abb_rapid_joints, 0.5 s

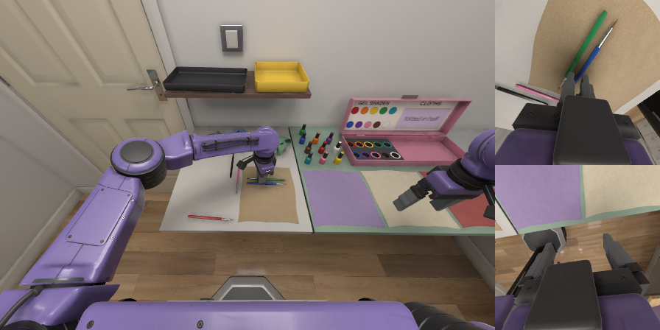R joints 110 106 89 122 -32 -138 70, 334 -470 175, 0 0 -100, 0 -100 0, 94. L joints 96 2 73 70 -51 -92 20, 521 -57 37, 0 1 -100, -96 -29 0, 14. Torso joints 658. Base. Head 0 50. Camera 127 0 590, 64 0 -77, 0 -100 0
T_ROB_R: MoveAbsJ [109.6,106.0,89.3,122.0,-32.0,-138.5,69.6], vmax, fine, tool0;
T_ROB_R: g_MoveTo 94.0;
T_ROB_L: MoveAbsJ [96.5,2.0,72.9,70.0,-50.8,-91.6,19.9], vmax, fine, tool0;
T_ROB_L: g_MoveTo 14.4;
Set_torso [658.0];
Set_base [0.0,0.0,0.0];
Set_head [-0.1,49.9];

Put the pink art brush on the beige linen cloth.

T_ROB_R: MoveAbsJ [109.6,105.9,89.4,121.9,-31.9,-138.5,69.7], vmax, fine, tool0;
T_ROB_L: MoveAbsJ [99.4,6.9,69.3,72.6,-48.7,-89.0,38.6], vmax, fine, tool0;
T_ROB_L: g_MoveTo 19.0;
Set_base [0.2,0.0,0.0];
